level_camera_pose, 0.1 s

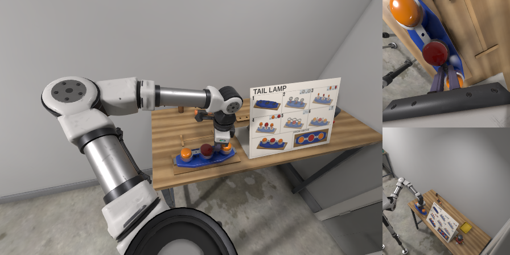R 106 456 341, -1 100 0, 11 0 99, 12. Base. Camera 534, 0 71 70, 100 0 0
R527614335499600500511500599012 B500500500

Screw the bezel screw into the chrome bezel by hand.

R527614335499600500502500600000
